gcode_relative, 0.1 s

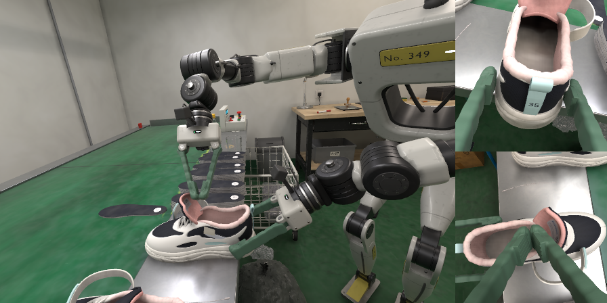R 815 -218 132, 38 42 -82, 74 -67 0, 0. L 761 -160 30, 65 -58 -50, -67 -74 0, 87. Camera 1009 148 363, -58 -75 -32, -77 63 -8

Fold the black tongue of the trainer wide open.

T1 G91 G1 X-5.0 Y-7.0 Z11.7 A0.0 B-0.1 C-1.3 S15.0
T2 G91 G1 X0.0 Y0.0 Z0.0 A0.0 B0.0 C0.0 S108.4
